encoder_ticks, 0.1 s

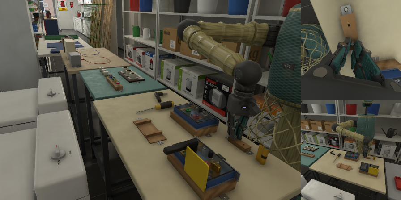R joints 94 15 78 102 91 78 23, 646 151 36, 0 0 -100, 89 -45 0, 13. Torso joints 638. Camera 1216 625 452, -38 -83 -40, -91 41 2
3115,2213,2936,3207,3085,2938,2315,13,638

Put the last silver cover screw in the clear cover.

3115,2213,2936,3206,3085,2938,2315,0,638
